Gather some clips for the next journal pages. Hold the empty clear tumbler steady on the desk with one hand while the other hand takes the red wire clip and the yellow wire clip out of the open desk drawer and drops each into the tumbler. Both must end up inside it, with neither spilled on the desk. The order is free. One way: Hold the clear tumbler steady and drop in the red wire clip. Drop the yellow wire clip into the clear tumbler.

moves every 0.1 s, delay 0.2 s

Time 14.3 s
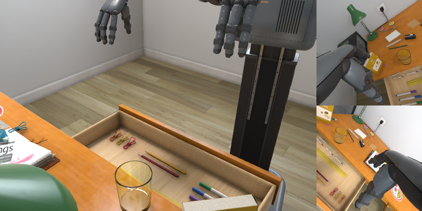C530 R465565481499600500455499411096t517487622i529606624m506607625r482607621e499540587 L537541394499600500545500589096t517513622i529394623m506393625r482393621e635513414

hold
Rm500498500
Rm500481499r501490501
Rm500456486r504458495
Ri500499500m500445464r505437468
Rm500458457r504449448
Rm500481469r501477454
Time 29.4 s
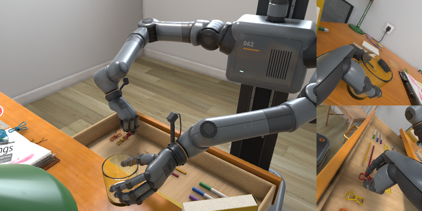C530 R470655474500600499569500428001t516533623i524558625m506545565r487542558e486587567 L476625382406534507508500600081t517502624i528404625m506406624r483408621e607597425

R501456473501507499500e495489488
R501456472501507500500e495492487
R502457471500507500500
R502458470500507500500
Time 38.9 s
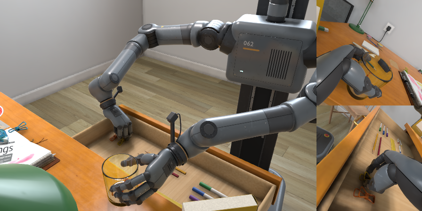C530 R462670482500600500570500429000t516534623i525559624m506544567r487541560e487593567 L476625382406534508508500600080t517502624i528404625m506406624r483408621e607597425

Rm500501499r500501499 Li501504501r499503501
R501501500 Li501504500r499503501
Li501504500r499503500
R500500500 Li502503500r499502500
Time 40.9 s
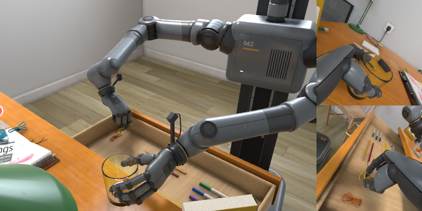C530 R462653479500600500568500427000t516535623i525559624m506545565r487542558e486583568 L476625382406534508508500600081t517502624i528404625m506406624r483408621e607597425

R504457471500508499500e496490489 Li502502501m499503500r499503500
R503456469500508500500e494493485 Li502502501m499503500r499503500
R504458466500507500500 Li502503501m499503500r499503500
R504461463500507500500 Li502504501m499503500r499503501
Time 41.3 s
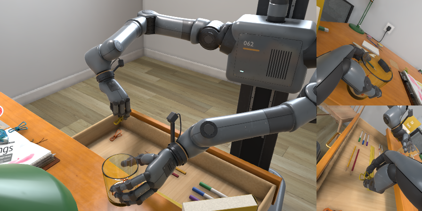C530 R464633466500600500560500420000t516535623i525559624m506545565r487542558e485576563 L476625382406534507508500600080t517502624i528404625m506406624r483408621e607597425

R504465460500508500500 Li502504501m499503500r499503501
R505470456499508500500 Li502504500m499503500r499503500
R506473453499508501500 Li502504500m499503500r499502500
R507478451500508501500 Li502503500m499503500r499502500
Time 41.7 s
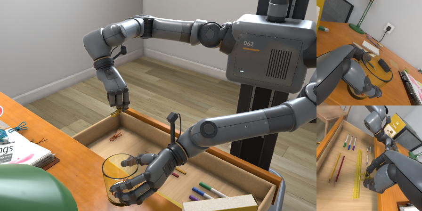C530 R466616450501600501550500413000t516535623i525559624m506545565r487542558e481579552 L476625382406534508508500600081t517502624i528404625m506406624r483408621e607597425

R507483449500508501500 Li502502501m499503500r499503500
R507489448499508501500 Li502503501r499503500
R506493447499507500500 Lt500490501i502503501r499503500
R506497446499507500500 Li502504501m499503500r499503500
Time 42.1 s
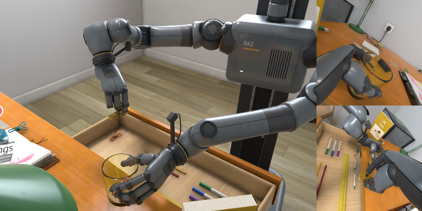C530 R469606429500600501539501408000t516535623i525559624m506545565r487542558e478585532 L476625382406534507508500600080t517502624i528404625m506405624r483408621e607597425

R507499446499508501500 Li502503501m499503500r499503500
R506501448499508501500 Li502503501m499503500r499503500
R506503450499507501500 Li502504500m499503500r499503501
R505509457499506501500 Li502504500m499503500r499503501
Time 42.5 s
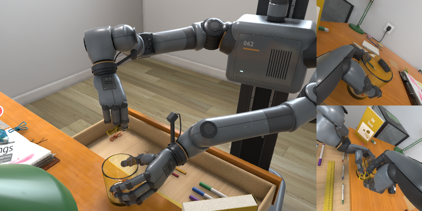C530 R473604406501600501528501404000t516535623i525559624m506545565r487542558e482585509 L476625382406534507508500600081t517502624i528403625m506406624r483408621e607597425

R503514467499505501500 Li502504500m499503500r499503500
R501516477499504500500 Li502503501m499503500r499502500
R500514486499503500500 Li502503501m499503500r499502500
R500508493 Li502503501m499503500r499503500
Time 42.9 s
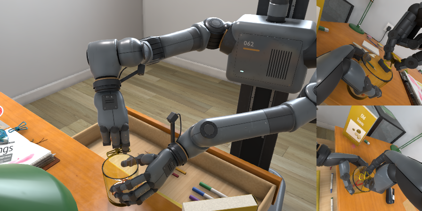C530 R476607387500600501519501402000t516535623i525559624m506545565r487542558e490584492 L477625382406534508508500600080t517502624i528404625m506405624r483408621e607597425

R500503499 Li502503501m499503500r499503500
Li502503501m499503500r499503500
Li502504500m499503500r499503500
Li502504500m499503500r499503500
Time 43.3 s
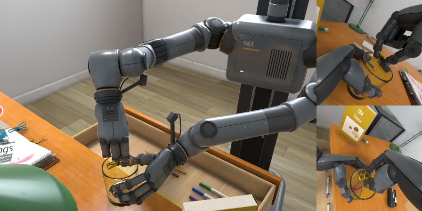C530 R476611383500600500517500401000t516535623i525559624m506545565r487542558e492585489 L476625382406534508508500600081t517502624i528404625m506405624r483408621e607597425

R500503500e498497502 Li502503500m499503500r499503500
R500505500t502504499e498498503 Li502503501m499503500r499503501
R500505500t501501500i500499500e500503502 Li502503501m499503500r499503501
R500505500t500499500i500501500e500503501 Li502503501m499503500r499503500
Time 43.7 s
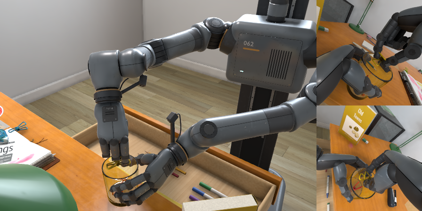C530 R476611383500600500517500401000t516535623i525559624m506545565r487542558e492585490 L476625382406534508508500600080t517502624i528404625m506405624r483408621e607597425

Ri500501500e500501501 Li502503501m499503500r499502500
R500501500t500498500i500502500 Li502503501m499503500r499502500
Rt500498500i500502500 Li502504500m499503500r499503500
Rt500493500i501506500m500500502r500499501 Li502504500m499503500r499503500
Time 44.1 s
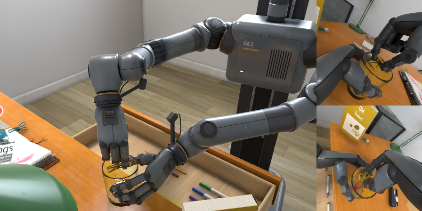C530 R475613383500600500517500401003t517533623i525560624m506545565r487542558e491585490 L476625382406534508508500600081t517502624i528404625m506405624r483408621e607597425

Rt500491500i501508500m500499505r500499504 Li502503500m499503500r499503500
Rt500492500i501507500m500500506r500499505 Li502503501m499503500r499503500
Ri500505500m500500506r500499506 Li502503501m499504500r499503500
Rm500500505r500499505 Li502503501m499503500r499503501
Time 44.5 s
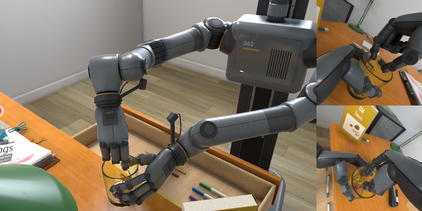C530 R476613383500600500517500401011t516527623i525566624m506544567r487541559e491586490 L476625382406534508508500600080t517502624i528404625m506405624r483408621e607597425

Rt500499500 Li502503501m499503500r499503501
Li502503501m499503500r499503500
Rm500500501 Li502504500m499503500r499502500
Li502504500m499503500r499502500
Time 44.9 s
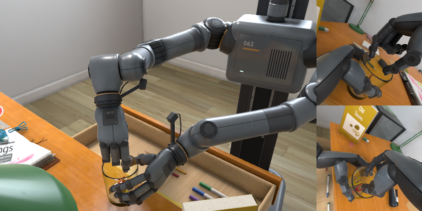C530 R476613383500600500517500401018t516523623i526571624m506544574r487540566e491586490 L477625382406534507508500600081t517502624i528404625m506406624r483408621e607597425

Li502503500m499503500r499503500
Li502503501m499503500r499503500
R500499500 Lt500492501i502502501m499503500r499502500
R501494502 Lt500497500i501501500m500501500r500501500
R501488505 Lt500501500i500500499m500499500r500499500
R501483510 Lt500501500i500499500m500498500r500498500
R502481514t500496500i500503500 Lt500502500i500498500m500498500r500497500
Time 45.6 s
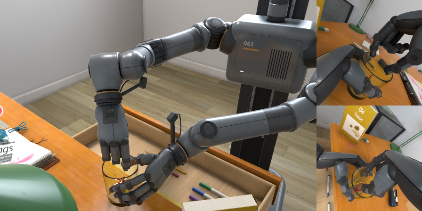C530 R476612383500600500517500401018t516523623i526571624m506544575r487540566e491585491 L476625382406534508508500600081t517502623i528404625m506405624r483408621e607597425

R503481520t501490500i501509500 Lt500502500i500497500m500497500r500497500
R503482526t500485500i501514500 L501500500t500505500i500495500m500494500r499493500
R503483532t500485500i501515500 L505497500500500499500t500508499i501495500m500490500r499492500
R504485535 L510494499499500498500i500496500
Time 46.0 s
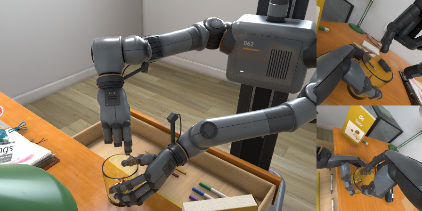C530 R477603391500600500516500401027t517517623i526576625m506544575r487540566e488584496 L477625382406534508508499600087t517505623i528401624m506402624r483404621e607597425

R505487533 L516491498499500497500i500497499r500495500
R505488530 L522489497500500496500r500495500
R504489526 L528486497500501496500
R503491522 L532483497500501497500
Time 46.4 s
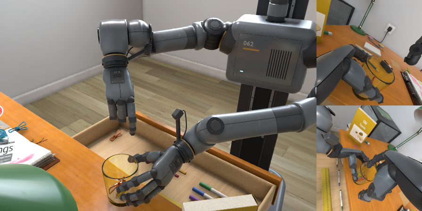C530 R478597405500600499516499401045t516504623i527589625m506544575r487540566e482584510 L482623381407537507507500600096t517512622i529396624m506393624r482395621e612596421

R503494517 L531483497500500498500
R502495512 L527484497
R501497507 L522487498500501499500
L517491498
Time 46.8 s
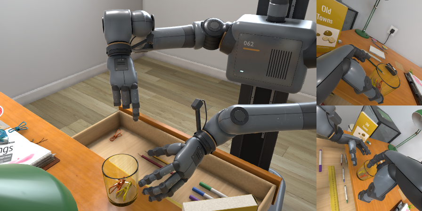C530 R479594414500600499516500401046t516504623i527589625m506544575r487540566e479582519 L494617380409541507507500600096t517513622i529396624m506393624r482393621e626592414

L509495499
hold
hold
L500500500
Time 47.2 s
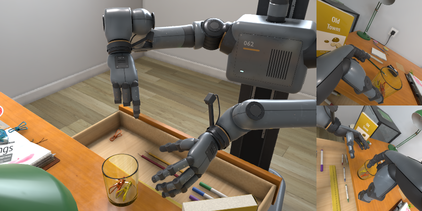C530 R480593415500600500517500401046t516504623i527589625m506544575r487540566e479582520 L502613380409542508508500600096t517513622i529396624m506393624r482393621e634590412

R500500500
hold
hold
hold
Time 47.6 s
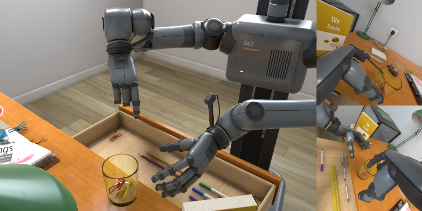C530 R479593415500600500517500401046t516504623i527589625m506544575r487540566e479582520 L501613380409542508508500600096t517513622i529396624m506393624r482393621e634590412

hold
L500499500
hold
hold
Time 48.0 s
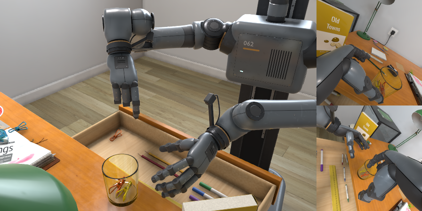C530 R479593415500600500517500401046t516504623i527589625m506544575r487540566e479582520 L501613380409542508508500600096t517513622i529396624m506393624r482393621e634590412

hold
hold
hold
hold
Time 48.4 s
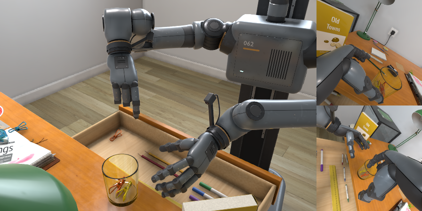C530 R479593415500600500517500401046t516504623i527589625m506544575r487540566e479582520 L501612380409542508508500600096t517513622i529396624m506393624r482393621e634590412

done
